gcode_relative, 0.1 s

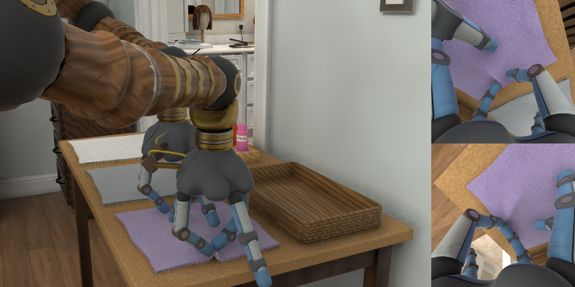R 462 -306 17, -1 0 -100, 98 18 0, 0, tips 0 -13 169, 135 0 166, 0 5 165, -129 0 171. L 466 -96 17, 0 0 -100, -98 -18 0, 26, tips 0 23 176, 145 0 159, 0 -23 176, -145 0 159. Base. Camera 162 -975 408, 40 88 -27, 91 -41 0

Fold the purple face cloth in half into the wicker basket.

T1 G91 G1 X0.0 Y0.0 Z0.0 A0.0 B0.0 C0.0 S39.0
T1 M100 (thumb) 0.0 -10.4 5.1
T1 M100 (index) 7.3 0.0 -6.3
T1 M100 (middle) 0.0 14.8 6.7
T1 M100 (ring) -8.3 0.0 -6.3
T2 G91 G1 X0.1 Y0.0 Z1.5 A0.0 B0.0 C0.0 S11.8
T2 M100 (index) -2.6 0.0 2.5
T2 M100 (middle) 0.0 1.2 -1.0
T2 M100 (ring) 2.4 0.0 2.3
